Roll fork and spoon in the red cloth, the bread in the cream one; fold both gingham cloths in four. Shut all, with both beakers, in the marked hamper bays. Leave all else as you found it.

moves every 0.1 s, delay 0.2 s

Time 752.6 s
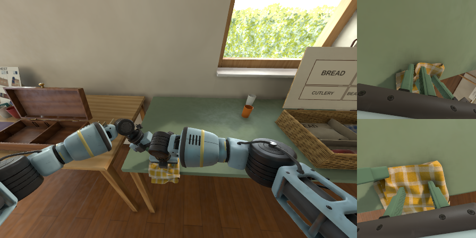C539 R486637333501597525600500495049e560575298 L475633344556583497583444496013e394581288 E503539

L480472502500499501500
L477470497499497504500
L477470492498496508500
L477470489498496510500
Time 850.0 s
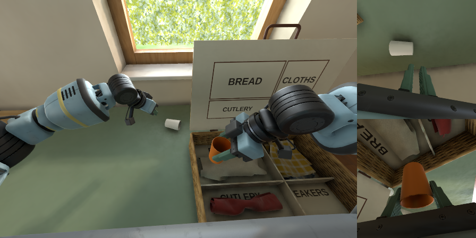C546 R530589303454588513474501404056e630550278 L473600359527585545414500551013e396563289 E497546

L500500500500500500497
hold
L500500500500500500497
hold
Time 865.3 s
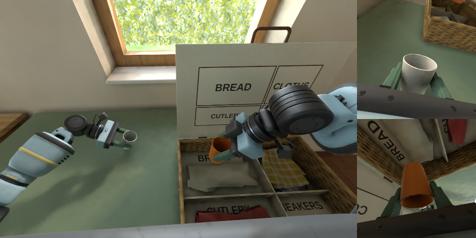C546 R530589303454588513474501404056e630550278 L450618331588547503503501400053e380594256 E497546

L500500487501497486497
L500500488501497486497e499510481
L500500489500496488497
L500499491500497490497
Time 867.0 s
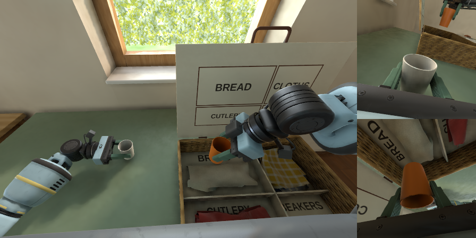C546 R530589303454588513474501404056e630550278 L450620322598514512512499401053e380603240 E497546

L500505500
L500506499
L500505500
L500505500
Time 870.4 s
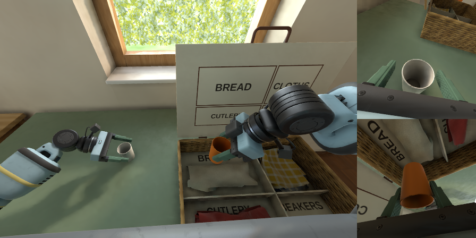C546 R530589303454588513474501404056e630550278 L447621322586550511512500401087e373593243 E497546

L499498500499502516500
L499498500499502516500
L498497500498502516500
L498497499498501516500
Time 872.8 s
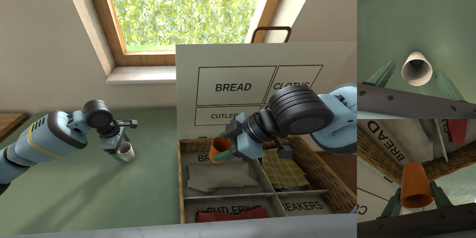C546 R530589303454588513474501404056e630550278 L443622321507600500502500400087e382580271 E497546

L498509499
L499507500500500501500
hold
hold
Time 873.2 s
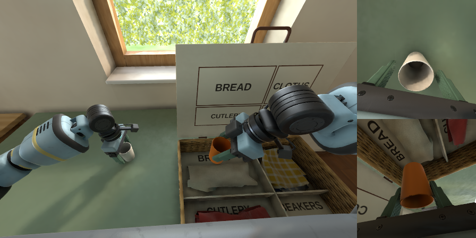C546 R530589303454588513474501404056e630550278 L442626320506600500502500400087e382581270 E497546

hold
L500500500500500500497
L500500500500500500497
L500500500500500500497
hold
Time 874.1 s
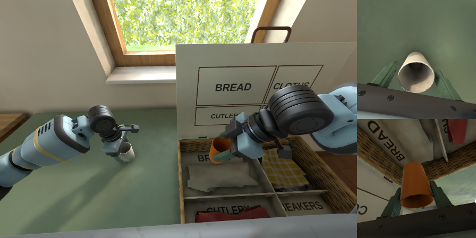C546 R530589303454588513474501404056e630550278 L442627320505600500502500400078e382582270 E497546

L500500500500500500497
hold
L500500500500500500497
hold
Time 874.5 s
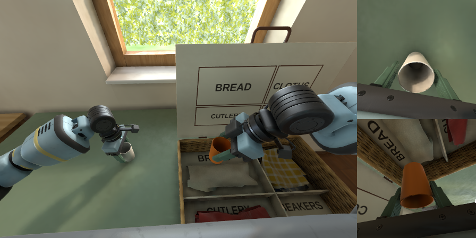C546 R530589303454588513474501404056e630550278 L442627320505600500502500400072e382582270 E497546

L500500500500500500497
hold
L500500500500500500497
hold
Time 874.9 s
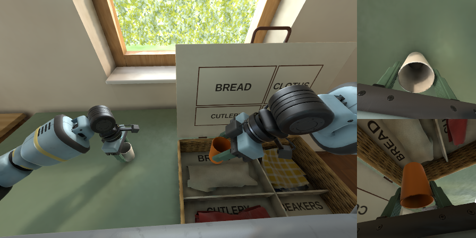C546 R530589303454588513474501404056e630550278 L442627320505600500502500400066e382582270 E497546

L500500500500500500497
hold
L500500500500500500497
hold
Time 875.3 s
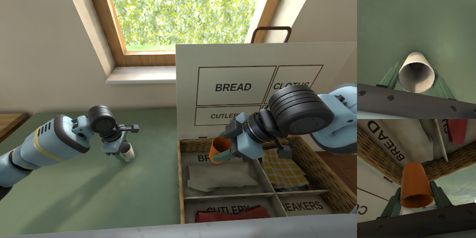C546 R530589303454588513474501404056e630550278 L442627320505600500502500400060e382582270 E497546

L500500500500500500497
hold
L500499500500500500497
L500494500500500500497
L500486499500500500497
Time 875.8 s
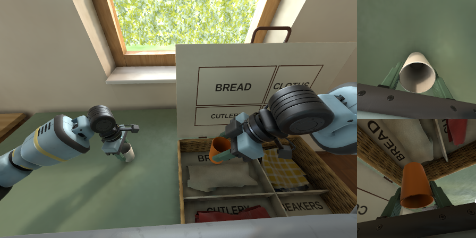C546 R530589303454588513474501404056e630550278 L442627320505600500502500400056e382582270 E497546

L500478498500500500497
L501473497500500500497
L502473495500503500497
L503473492500506500497e497487504
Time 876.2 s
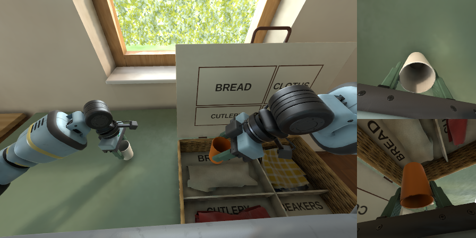C546 R530589303454588513474501404056e630550278 L442620320505600500502500400056e381580270 E497546

L503475488500508500497e496486503
L504475486500510500497e495483503
L504475486500511500497e494480503
L504475486500511500497e494477503
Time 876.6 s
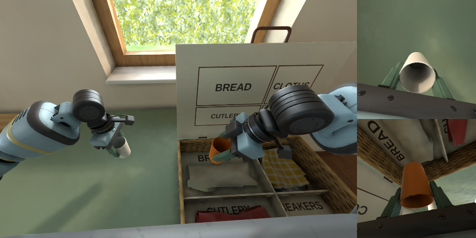C546 R530589303454588513474501404056e630550278 L443608315505600500492500400056e380574272 E497546

L504475486499511500497e494477502
L504476486499511500497e496476502
L504480489500509500497e496478501
L503486492500506499497e498486501
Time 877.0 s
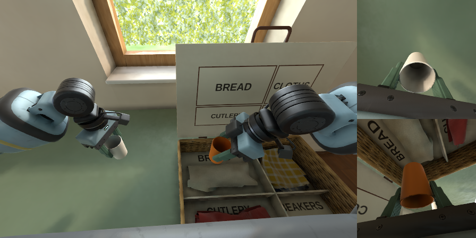C546 R530589303454588513474501404056e630550278 L445599310504600499478500403056e378565273 E497546

L501492495499503499497
L500497498499501500497
L500499500500500500497
L500500501500500500497
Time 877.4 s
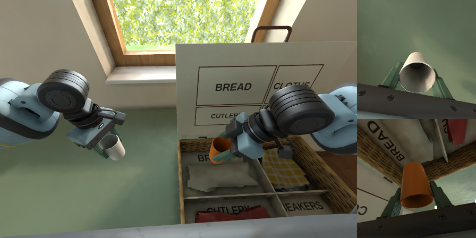C546 R530589303454588513474501404056e630550278 L446592306505600498468500405056e377559273 E497546

L500500500500500500497
L500500500500500500497 B499498500
B498496500
L501500500500500500497 B496492500
L501500500500500500497 B495489500
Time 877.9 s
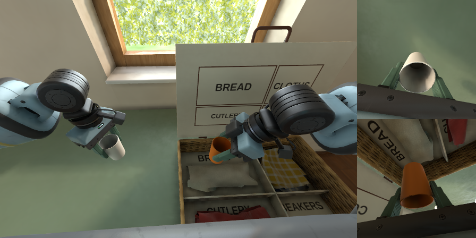C546 R530589303454588513474501404056e630550278 L446592306505600498468500405056e377559273 E497546

L501500499500500500497 B493486500
L501499499500500500497 B492483499
B490480499
B489477500
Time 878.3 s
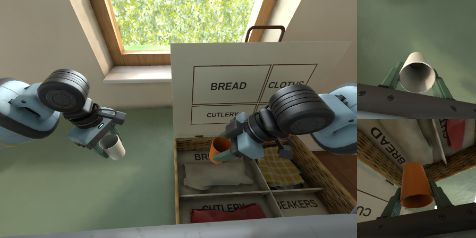C546 R530589303454588513474501404056e630550278 L446592306505600498468500405056e377559273 E497546

L501500500500500501497 B487475500
L500500500500500501497 B486472499
L500500500500500500497 B485470499
L500499500500500500497 B485468500
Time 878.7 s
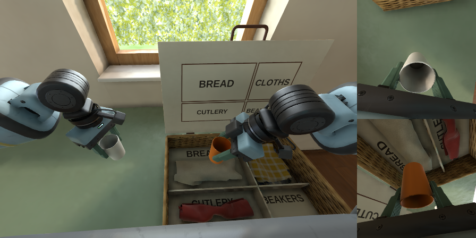C546 R530589303454588513474501404056e630550278 L446592306505600498468500405056e377559274 E497546

L500500500500500500497 B484467500
B483465499
L500500500500500500497 B482463499
L501499499500500500497 B481462499
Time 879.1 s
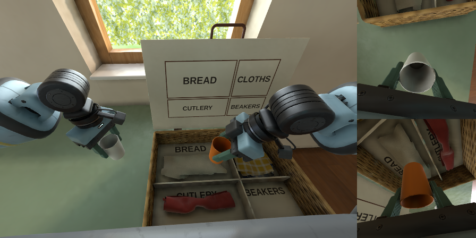C546 R530589303454588513474501404056e630550278 L446592306504600498468500405056e377559274 E497546

L501499500500500500497 B481461499
L500500500 B480461499
L500500500500500500497 B480461500
L500500500500500500497 B481460500
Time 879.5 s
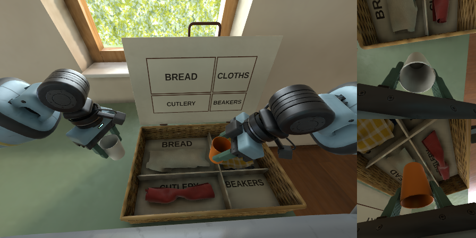C546 R530589303454588513474501404056e630550278 L446592306505600498468500405056e377559274 E497546

B481460499
L501500500500500500497 B481461499
L500500500500500500497 B481462499
B481463499
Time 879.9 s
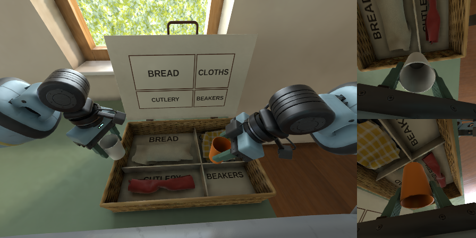C546 R530589303454588513474501404056e630550278 L446592306505600498468500405056e377559274 E497546

B482464499
L500500500500500500497 B483465500
L500500500 B484467500
B485469499
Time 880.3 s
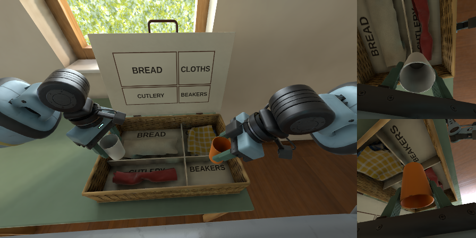C546 R530589303454588513474501404056e630550278 L446592306505600498468500405056e377559274 E497546

B486471499
B487473500
B488476500
B489479499
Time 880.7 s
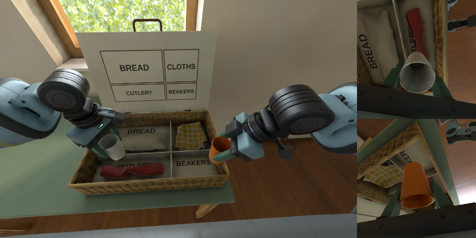C546 R530589303454588513474501404056e630550278 L446592306505600498468500405056e377559274 E497546

B491481499
B492484500
B494487500
B495490500
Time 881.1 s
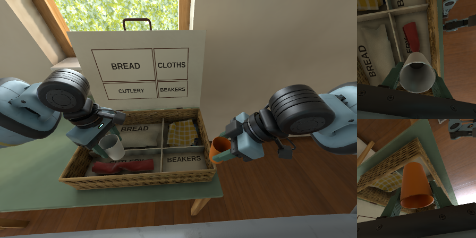C546 R530589303454588513474501404056e631550278 L446592306505600498468500405056e378559273 E497546

B497494500
B498497500
hold
hold
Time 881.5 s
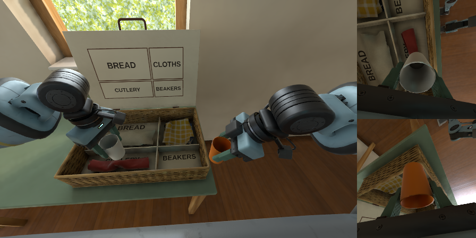C546 R530589303454588513474501404056e630550278 L446592306504600498468500405056e377559274 E497546

hold
hold
R495502502500498500500
R490503504500497500500 L500500500500500500497
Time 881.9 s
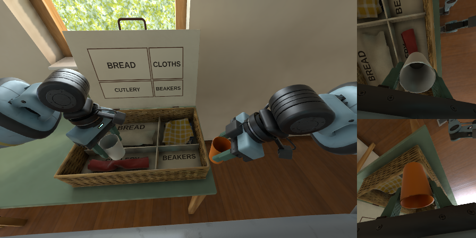C546 R530589303454588513474501404056e630550278 L446592306505600498468500405056e377559274 E497546

R485505507500495500500 L500500500500500500497
R482507509500493500500 L500500500500500500497
R480508510499493500500 L500500500500500500497
R480507510499494501500 L500500500500500500497
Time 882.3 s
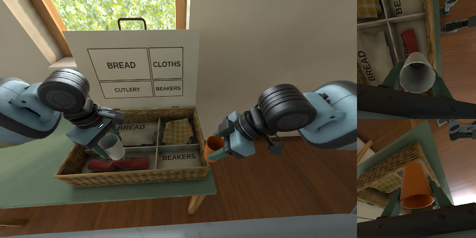C546 R525590305454588511479501402056e627551282 L446592306505600498468500405056e377559274 E497546

R480507509500493501500 L500500500500500500497
R481507509500493500500 L500500500500500500497
R483510508500494500500 L500500500500500500497
R486514507500494500500 L500500500500500500497
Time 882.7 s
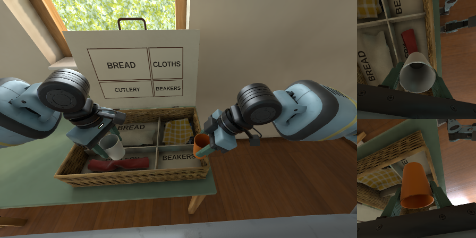C546 R516594309452588505490500400056e619554289 L446592306504600498468500405056e377559274 E497546

R490518505500494500500 L500500500500500500497
R493521503500495500500e493508504 L500499500500500500497
R496523502500497500500e495508502 L500499500500500500497
R498522502501498500500 L500500500500500500497
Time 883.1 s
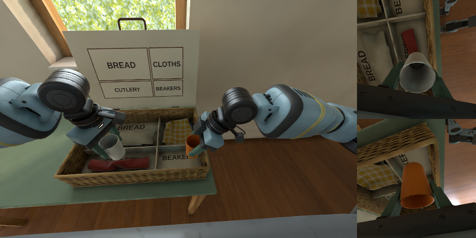C546 R511599312452588501498500400056e613557294 L446592306504600498468500405056e377559274 E497546

R499522501 L500500500500500500497
R500523500 L500500500500500500497
R500523500 L500500500500500500497
R500523500 L500500500500500500497
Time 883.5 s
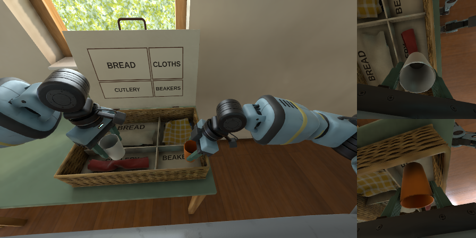C546 R509610312452588499502500400056e611561294 L446592306504600498468500405056e377559274 E497546

R500520500 L500500500500500500497
R500514500 L500500500500500500497
R500507499 L500500500500500500497
L500500500500500500497
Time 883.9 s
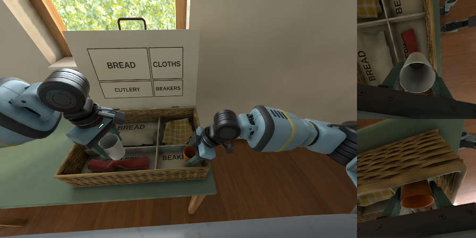C546 R509619313452588499502500400056e611567293 L446592306504600498468500405056e377559274 E497546

L500500500500500500497
L500500500500500500497
L500500500500500500497
R500501501 L500500500500500500497
R500502501 L500500500500500500497
R500504500 L500500500500500500497
R500505500 L500500500500500500497
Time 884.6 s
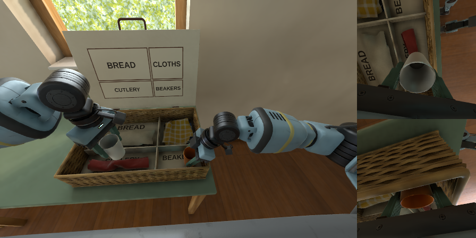C546 R509621313452588500501500400056e611568293 L446592306504600498468500405056e377559274 E497546

R500505500 L500499499500500500497
R500505500499500501500 L500499499500500500497
R500505500 L500500500500500500497
R500505500 L500500501500500500497
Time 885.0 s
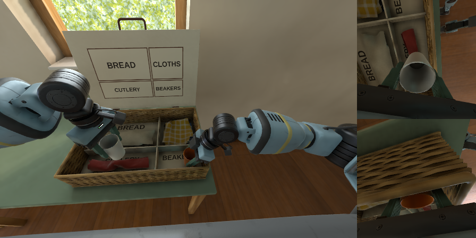C546 R509623313452588500502500400056e610569293 L446592306504600498468500405056e377559274 E497546

R500505500 L500500500500500500497
R500500500 L500500500500500500497
hold
L500500501500500500497
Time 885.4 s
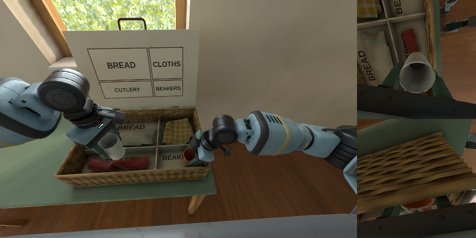C546 R509624313451587499502500400056e611570292 L446592306504600498468500405056e377559274 E497546

L500500500500500500497
L500500500500500500497
L500500500500500500497
R500500500500500500516 L500500500500500500497
L500500500500500500497
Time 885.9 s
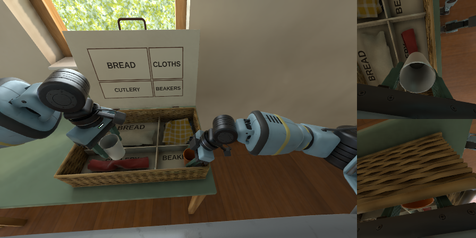C546 R509624313452587499502500400056e611570292 L446592306504600498468500405056e377559274 E497546

L500500500500500500497
L500499500500500500497
L500499500500500500497
L500500500500500500497
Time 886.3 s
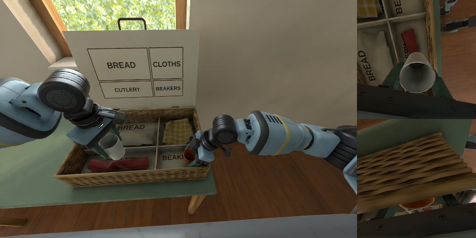C546 R509624313452587499502500400072e611570292 L446592306504600498468500405056e377559274 E497546

L500500500500500500497
L500500500500500500497
L500500500500500500497
L500500500500500500497
L500500500500500500497
L500500500500500500497
L500500500500500500497
L500500499500500500497
R501494500 L500500499500500500497
R503486500 L500500500500500500497
R505478500 L500500500500500500497
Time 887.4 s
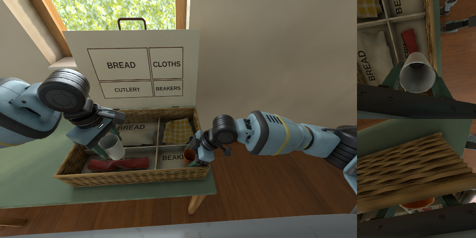C546 R509624313452587499502499400072e611570292 L446592306504600498468500405056e377559274 E497546

R506472500501500499500 L500500500500500500497
R510471499 L500500500500500500497
R514472498 L500499500500500500497
R518474497 L500499500500500500497
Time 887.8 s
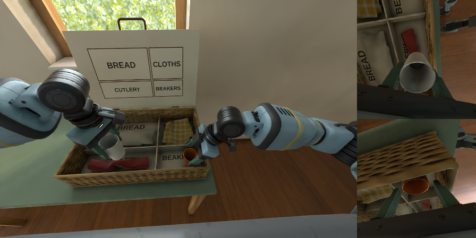C546 R512614313452588500501501400072e612565292 L446592306504600498468500405056e377559274 E497546

R520475496 L501500500500500500497
R520477496 L505501501500499500497e502496503
R521476496 L511501501500498500497e505491507
R524480495500501500500 L519501502500496500497e511492513
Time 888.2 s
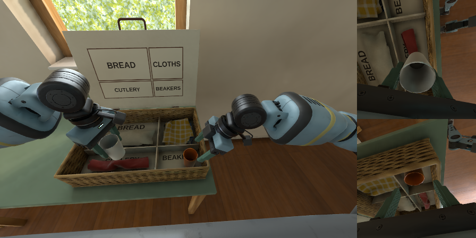C546 R520603311452588500501501400072e619560288 L446592306504600498468500405056e377559274 E497546

R527486494499503500500 L525502502500495500497
R529490494499505500500e523490475 L528502503500494500497
R530490494500505500500 L528502503500494500497
R530491494500505500500 L527503503500495500497
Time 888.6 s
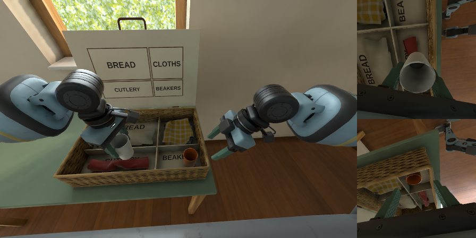C546 R530595309452588501498500400072e627555281 L455593307504600498474500403056e381556279 E497546

R530492494500505500500 L527503503501495500497
R530492494500506500500 L528502503501494499497
R530492494500506500500 L528502502500494499497
R531492494500505500500 L527503502500495500500
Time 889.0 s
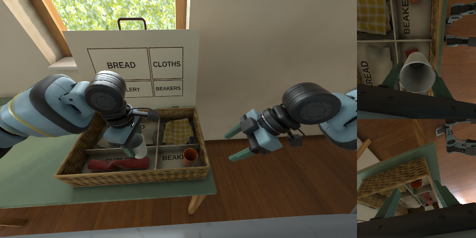C546 R544591307452588505490500400072e636552268 L467594308504600499482500402056e391557286 E497546

R530492494500505500500 L527503503500495500500
R526493494500505500500 L527502503500494500500
R520494496499504500500 L527503503500494500497
R511497498 L524509503
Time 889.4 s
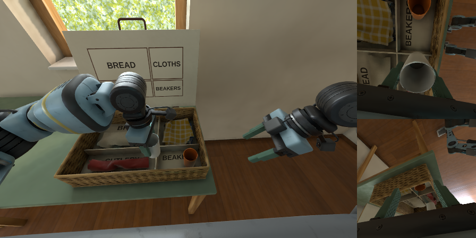C546 R557587304453588509482500402072e643550254 L479595309505600499491500400056e401558292 E497546

L519516503501499499497
R500500500 L515521502500499499497
L513523502500500500497
L510525501
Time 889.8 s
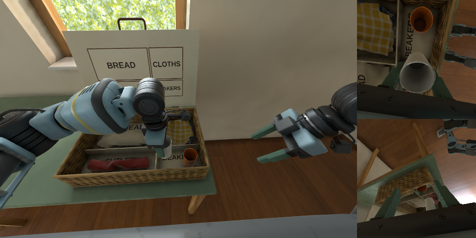C546 R561586303453588510480500402072e645548248 L488600310505600500495500400056e410560296 E497546

L504526500500500500497
L500528499
L499528500e499519495
L500523500e500518495
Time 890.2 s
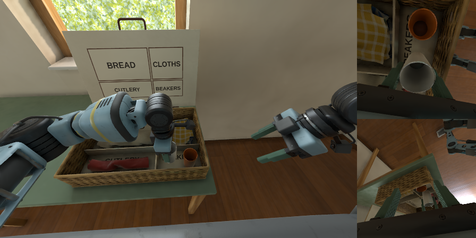C546 R561586303453588510480500402072e645548248 L492609311505600499495500400056e414566296 E497546

L501518500
L500510500501500500500
hold
hold
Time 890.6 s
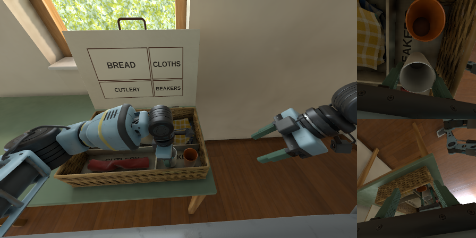C546 R561586303453588510480500402072e645548248 L492619311505600499496500400056e414573294 E497546

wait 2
L500501500
L500503500
L500505500
L500505500
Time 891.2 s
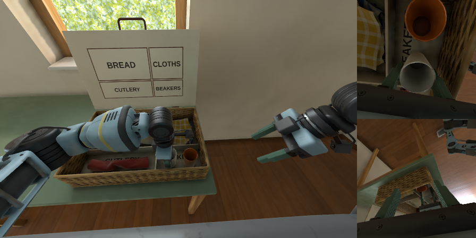C546 R561586303453588510480500402072e645548248 L492621311505600500496500400056e413574294 E497546

L501505500
L500505500
L500505500
L500505500499500500500
